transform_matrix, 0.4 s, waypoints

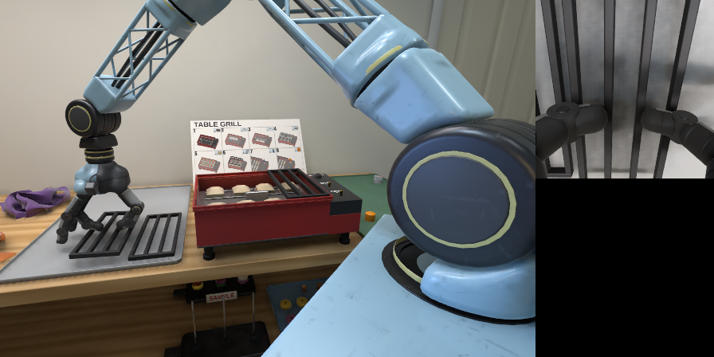R 777 81 36, 2 2 -100, 65 76 3, 30, tips 0 -28 159, 30 97 175, 0 25 161, -30 100 174. Base. Camera 66 360 372, 57 -76 -30, -80 -60 0
matrix: -0.757 0.653 0.020 0.777 0.653 0.757 0.024 0.081 0.000 0.031 -1.000 0.036; gripper: 0.030; thumb: 0.000 -0.028 0.159; index: 0.030 0.097 0.175; middle: 0.000 0.025 0.161; ring: -0.030 0.100 0.174
base: 0.000 0.000 0.000

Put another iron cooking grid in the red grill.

matrix: -0.757 0.653 0.021 0.747 0.653 0.757 0.024 0.055 0.000 0.031 -1.000 0.123; gripper: 0.015; thumb: 0.000 -0.010 0.149; index: 0.030 0.095 0.176; middle: 0.000 -0.003 0.144; ring: -0.030 0.095 0.176
